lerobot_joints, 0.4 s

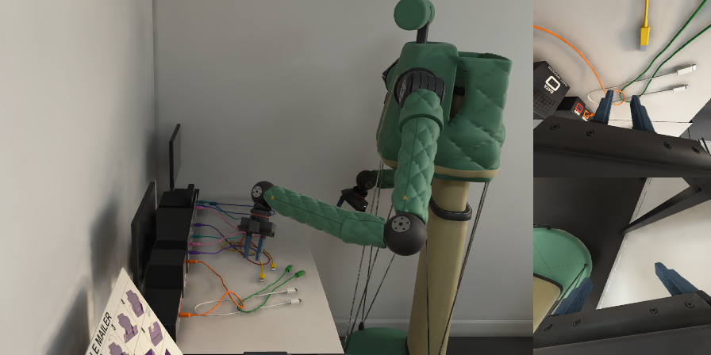R joints -48 9 -11 135 -16 -71 150, 246 -225 -5, 33 -15 -93, 68 -65 34, 110. L joints 7 54 -27 115 25 -101 110, 592 489 114, 11 43 -90, -97 23 -1, 31. Torso joints 871. Base. Camera 413 2043 889, 9 -95 -31, -99 -10 4
{"right_j1.pos": -48.0, "right_j2.pos": 9.4, "right_j3.pos": -11.5, "right_j4.pos": 135.3, "right_j5.pos": -16.4, "right_j6.pos": -70.5, "right_j7.pos": 150.2, "right_grip.pos": 100, "left_j1.pos": 7.4, "left_j2.pos": 53.6, "left_j3.pos": -27.0, "left_j4.pos": 115.3, "left_j5.pos": 25.4, "left_j6.pos": -100.9, "left_j7.pos": 110.3, "left_grip.pos": 28, "t1.pos": 870.6, "forward.pos": 0.0, "left.pos": 0.0, "turn_left.pos": 0.0}

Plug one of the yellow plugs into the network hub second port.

{"right_j1.pos": -48.0, "right_j2.pos": 9.3, "right_j3.pos": -11.6, "right_j4.pos": 135.3, "right_j5.pos": -16.7, "right_j6.pos": -70.5, "right_j7.pos": 150.3, "right_grip.pos": 100, "left_j1.pos": 7.0, "left_j2.pos": 44.5, "left_j3.pos": -28.2, "left_j4.pos": 114.0, "left_j5.pos": 21.1, "left_j6.pos": -111.1, "left_j7.pos": 126.3, "left_grip.pos": 28, "t1.pos": 870.8, "forward.pos": 0.1, "left.pos": -0.1, "turn_left.pos": 0.0}
